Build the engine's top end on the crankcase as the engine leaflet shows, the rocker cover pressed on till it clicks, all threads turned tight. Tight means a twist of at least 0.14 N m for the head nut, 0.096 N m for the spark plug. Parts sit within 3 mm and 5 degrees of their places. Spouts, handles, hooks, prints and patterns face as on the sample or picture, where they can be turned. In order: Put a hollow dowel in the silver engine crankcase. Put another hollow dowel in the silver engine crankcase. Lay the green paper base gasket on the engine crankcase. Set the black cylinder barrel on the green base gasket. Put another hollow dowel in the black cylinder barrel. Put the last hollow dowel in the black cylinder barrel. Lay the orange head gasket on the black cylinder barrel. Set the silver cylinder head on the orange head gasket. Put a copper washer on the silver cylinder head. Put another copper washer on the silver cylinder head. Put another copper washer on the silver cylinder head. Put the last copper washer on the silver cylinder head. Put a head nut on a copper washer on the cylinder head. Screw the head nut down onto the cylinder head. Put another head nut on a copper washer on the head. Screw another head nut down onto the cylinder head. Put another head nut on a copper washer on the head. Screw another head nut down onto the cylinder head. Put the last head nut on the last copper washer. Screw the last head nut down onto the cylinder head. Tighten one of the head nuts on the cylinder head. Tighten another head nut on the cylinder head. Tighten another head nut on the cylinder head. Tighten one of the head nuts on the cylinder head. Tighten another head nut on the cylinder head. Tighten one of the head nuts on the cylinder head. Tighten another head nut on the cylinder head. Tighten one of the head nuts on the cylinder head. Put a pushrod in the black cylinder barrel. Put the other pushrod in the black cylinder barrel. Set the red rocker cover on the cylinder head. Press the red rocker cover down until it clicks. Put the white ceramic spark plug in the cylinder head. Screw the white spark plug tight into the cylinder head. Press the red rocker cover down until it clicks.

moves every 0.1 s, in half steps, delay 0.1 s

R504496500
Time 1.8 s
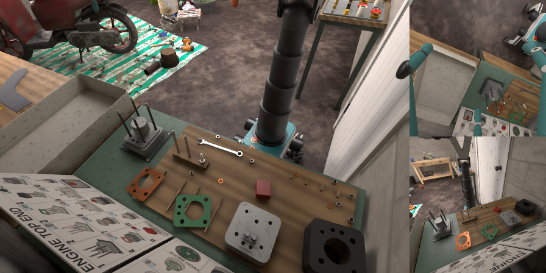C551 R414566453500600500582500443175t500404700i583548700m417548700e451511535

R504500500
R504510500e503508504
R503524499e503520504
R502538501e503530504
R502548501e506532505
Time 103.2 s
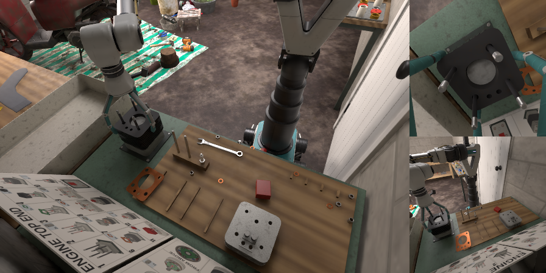C551 R430640379501600499501499400134t500427699i562536700m434538700e436559471

Rt500493500i506504500m496502500
R502500501m498501500
R502496501
R502486501
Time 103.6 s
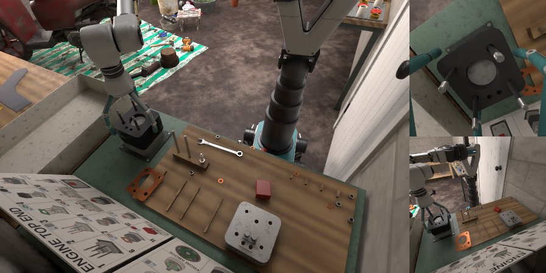C551 R430640379501600499501499400148t500420700i569540700m430540700e436559471

R504472502
R504452502
R504436502502500501500
R503436499
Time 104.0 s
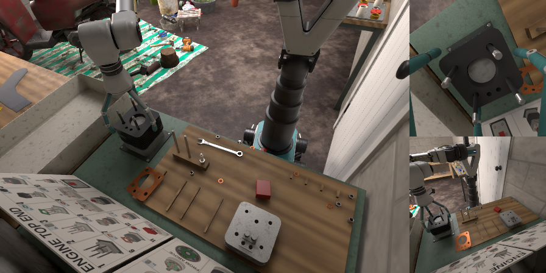C551 R429637379501600499502499400148t500419700i569540700m430540700e436559472

R502446501
R502466501
hold
hold
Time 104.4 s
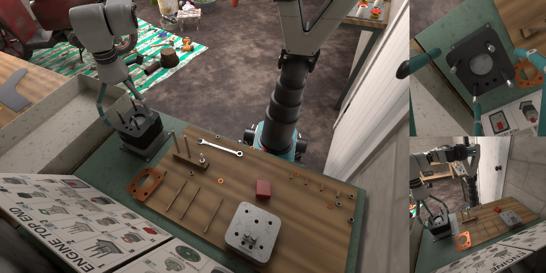C551 R429628379500600500501500400148t500419700i569540700m430540700e436558471

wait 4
R502498501
hold
hold
R502480501
R503458499
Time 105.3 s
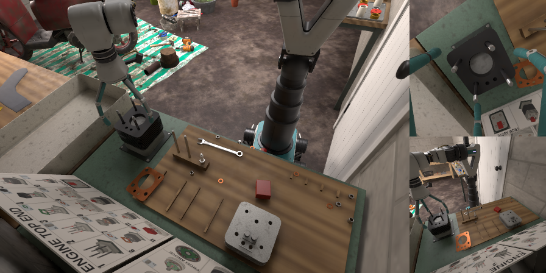C551 R429628379500600500501500400148t500419700i569540700m430540700e436558471

R506422497500498500500
R516402490500496500500t500503500i499499500m502499500
R544414469500486500500t500508500i494496500m507496500
R573448443500476500500t500512500i491495500m510494500
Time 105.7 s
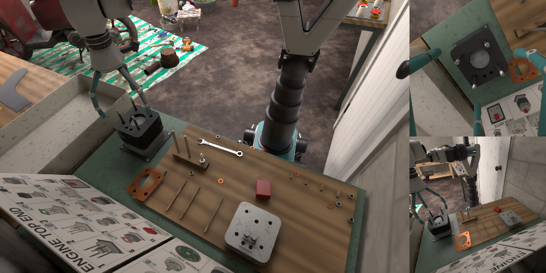C551 R430616378500600500503500400145t500421700i568540700m432539700e436558470

R596482424502468501500t500512500i491495500m510494500
R606502413500466500500t500512500i491495500m510494500e492508408
R612512412500464500500t500512500i491495500m510494500e496508399
R612516412500464500500t500512500i491495500m510494500
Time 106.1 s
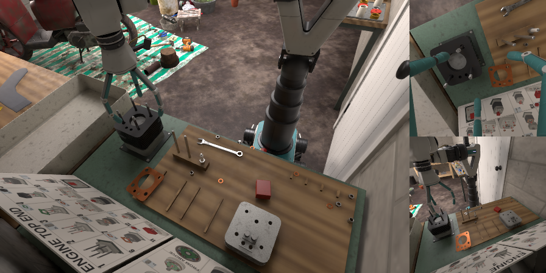C551 R444613366500600500520500402115t500437700i557533700m445532700e434559457

R611524413500462500500t500512500i491494500m510494500
R608536414500462500500t500512500i490494500m510494500
R602550418498462499500t500512500i490494500m511494500
R596564424498464499500t500512500i490494500m511494500
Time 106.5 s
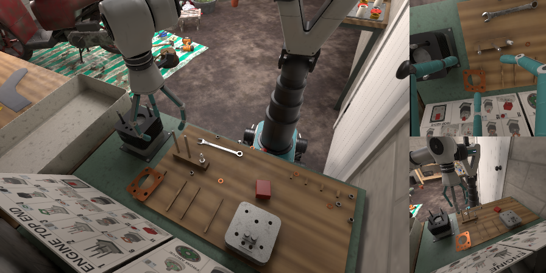C551 R462618351500600501540501408086t500453700i545526700m457524700e435561439

R581582436498470499500t500512500i490494500m511494500e518532426
R567596449499474502500t500512500i489494500m511494500
R544604467497482501500t500512500i489494500m511494500
R528606481t500512500i489494500m511494500
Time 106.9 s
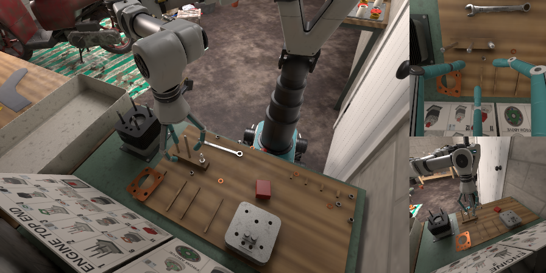C551 R474632341500600501555501416055t500469700i532518700m471517700e438566425

R513590493498496499500t500511500i489494500m511494500
R507572499t500505500i489494500m505497500
R504542500t500503500i495497500m504497500
R504522502t500502499i498499499m502499499
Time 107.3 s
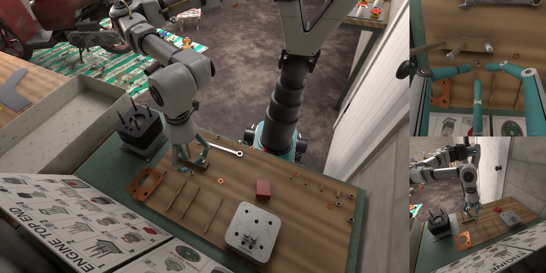C551 R476646339500600500557500418028t500481700i518511700m482510700e439572422

Rt500508498i492495497m510494497
Rt500500501i498499500m501500500
Rt500498501
R502496501
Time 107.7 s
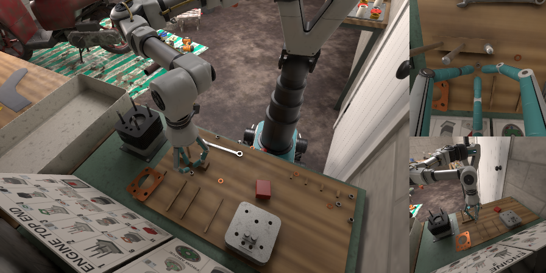C551 R476648339500600500557500418019t500484699i514508699m487507698e439574423

R502504501
R504518502
R504536502
R504550502
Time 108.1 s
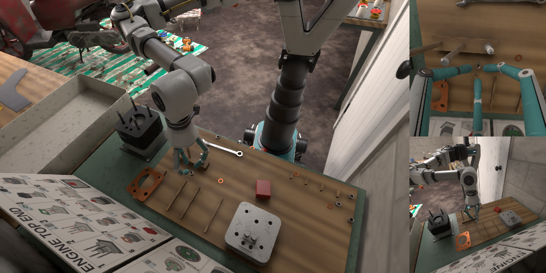C551 R476650339500600500557500418023t500482700i515509700m484509699e439574423

R504552502
R504542500
R504528502
hold
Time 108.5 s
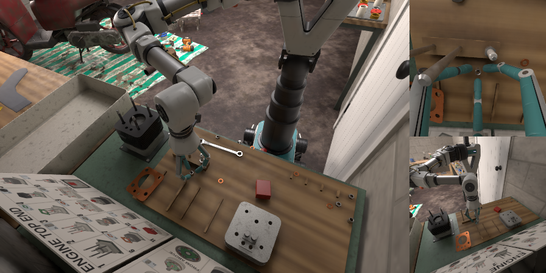C551 R477658339500600500557500418023t500482700i515509700m484509699e440577423

hold
hold
Rt500505500i495497500m504497500
hold
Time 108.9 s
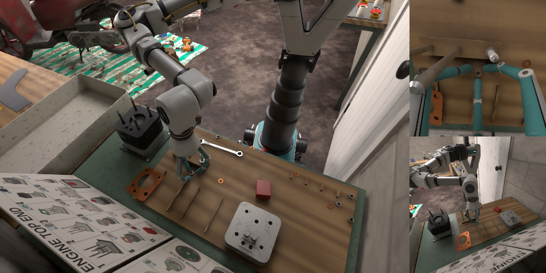C551 R477659339500600500557500418023t500482700i515509700m485509699e440578423

Rt500505500i495497500m504497500
Rt500505500i496498500m504498500
Rt500501500i499499500m501500500
Rt500505498i493496497m506497498
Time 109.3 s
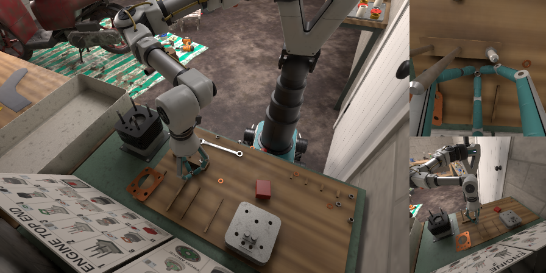C551 R477659339500600500557500418011t500489700i510506700m489506700e440578423

Rt500507497i491494496m509495496
hold
hold
Ri492495497
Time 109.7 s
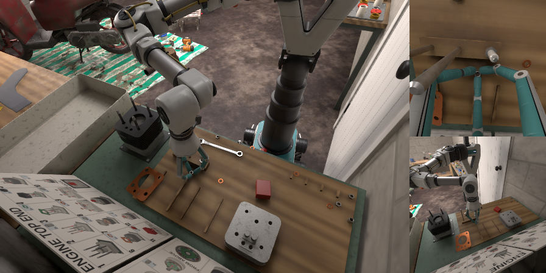C551 R477659339500600500557500418008t500490699i508505699m491505699e440578423

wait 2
R502490501
R502478501
R502458501e495478502
R504436502
R501408503
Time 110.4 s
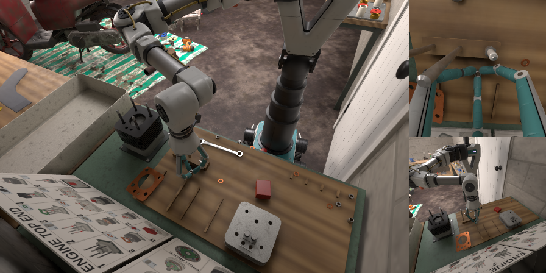C551 R477657339500600500557500418008t500490699i508505699m491505699e440577423

R498384508500498500500
R487372520500496500500
R475370534500494500500
R461380552500492500500
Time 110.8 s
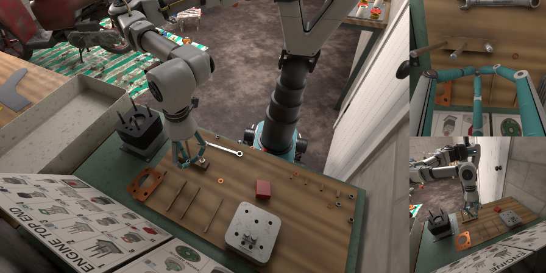C551 R476640340500600500558500419008t500490699i508505699m491505699e438571424

R450390566502490501500
R440404579502490501500
R435414586502488501500
R429426592500488500500
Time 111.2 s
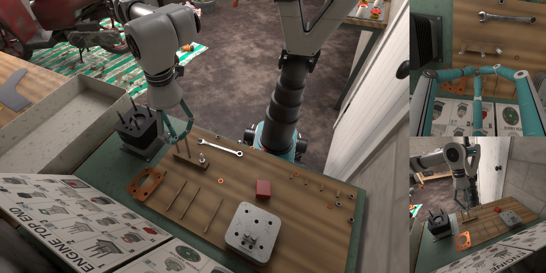C551 R468622349500600500562500421008t500490699i508505699m491505699e435563434

R427436597502488501500
R425440601502488501500
R423444600502488501500
R426454599500488500500
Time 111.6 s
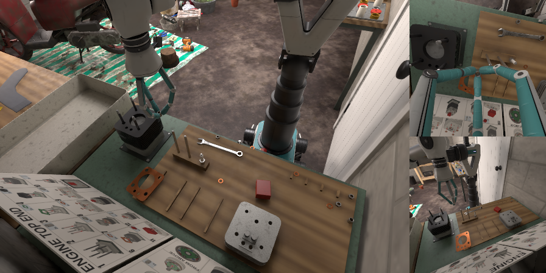C551 R456611364500600500567500426008t500490699i508505699m491505699e434559451

R429468592500490500500
R450496569
R472518540502496501500
R490524515
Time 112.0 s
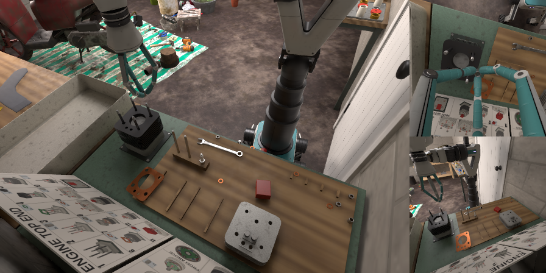C551 R444606379500600499571499430008t500490699i508505699m491505699e436557468

hold
hold
R504498502
hold
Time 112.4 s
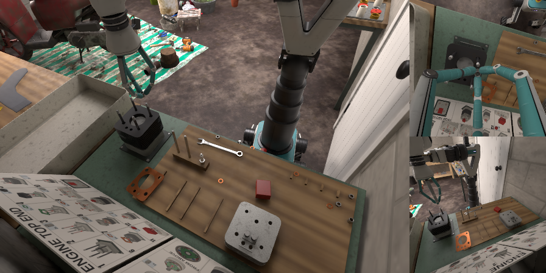C551 R443609381500600500572500430008t500490699i508505699m491505699e436557470

hold
R504510502t500509497i487494495m512493496
R503524504501500498500i486493495m513493495
R503534504
R503536504499500497500t500509497m514493495
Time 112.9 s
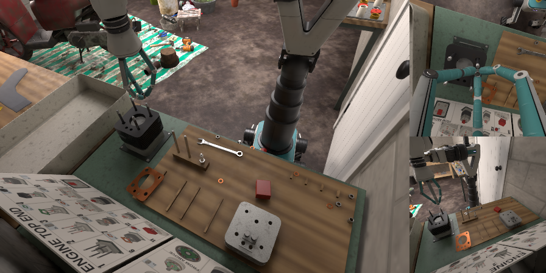C551 R443612381500600500572500430007t500490699i507505699m491505699e436557471

R504526502499500497500
R504516502i487492494
hold
R504502502
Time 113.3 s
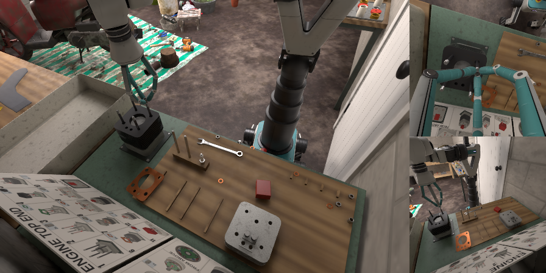C551 R443616382502600500572499431007t500490699i508505699m491505699e436557472

R504500502
R504500505
R503502504
hold
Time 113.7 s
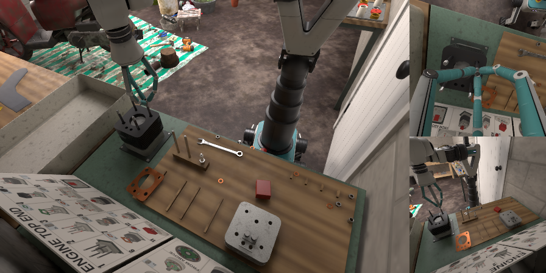C551 R443617382502600500572499430007t500490699i507505699m491505699e436557472

R502502501
R503504499
R503514499
R503526499499500502500
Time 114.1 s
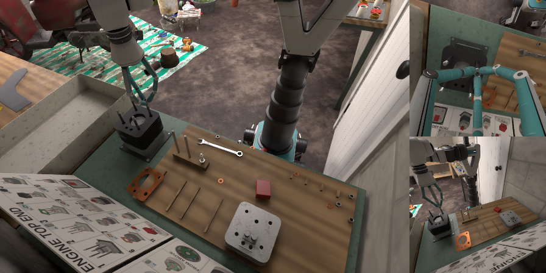C551 R443618382502600500572499431007t500490699i507505699m491505699e437557473

R504538502
R504546502
R504548502501500503500
R503544499t500507498i491494496m511495496
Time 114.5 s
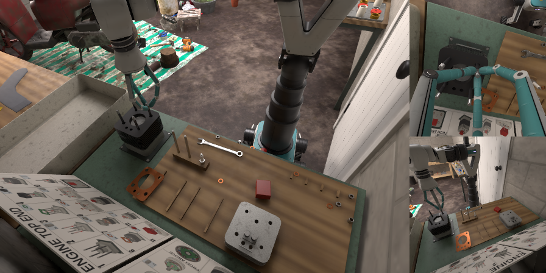C551 R443624382501600500572499430007t500490699i507505699m491505699e437558473

R503530499t500502499i497498499m504498499
Rt500499500i501500500m499500500
Rt500499500i501501500m499501500
Rt500498500i501501500m498501500
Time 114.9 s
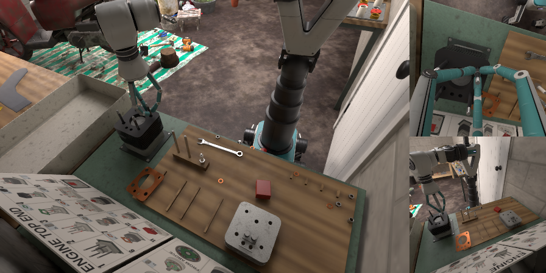C551 R443629381500600501572500430010t500489699i509505699m489506699e437558473

hold
hold
R504488502
R504478502
R502478501i502501500
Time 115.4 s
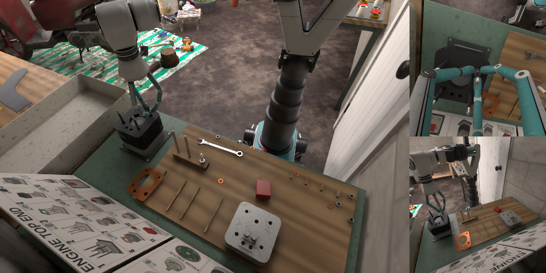C551 R443628382500600500572500430013t500487699i510506699m488507699e437558473

Rt500499500
Ri502501500
Rt500499501
Ri501500500m499501500
hold
Rt500505500i496497500m504498500
Rt500506500
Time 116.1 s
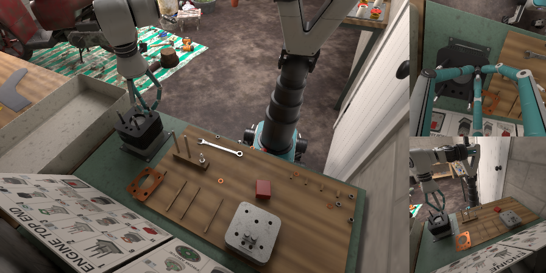C551 R443626381500600500572500430016t500486700i512507699m487507699e437558473

Rt500506500
Rt500505500i496498500m504498500
Rt500501500i496498500m504497500
Rt500503499i498499499m502499499
Rt500507497i494496497m507496497
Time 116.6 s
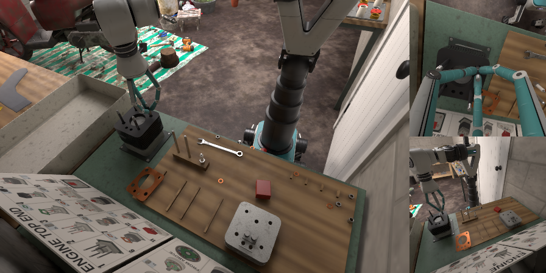C551 R443626381500600500572500430004t500493700i507504699m492505700e437558473

R504498502t500511495i489493494m512493494
Rt500512495i486492494m514492494
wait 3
R504502502
R504510500
R504518500
R504528500
R504536502500500500500
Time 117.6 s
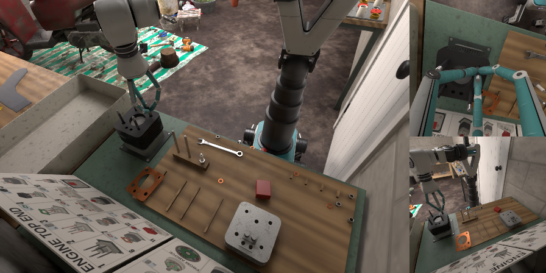C551 R443627381500600500572500430003t500493699i507504699m493504699e437558473

R504546502
R502550501
R502550501
R504546502
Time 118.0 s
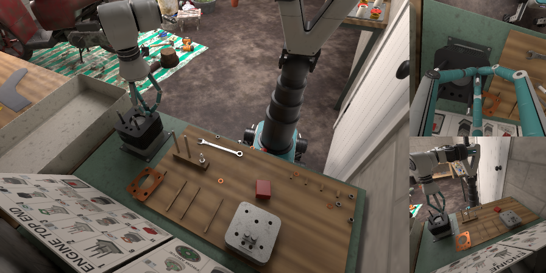C551 R443630381499600499572500430001t500493699i506503698m494503698e437558473

hold
hold
hold
Ri491494497
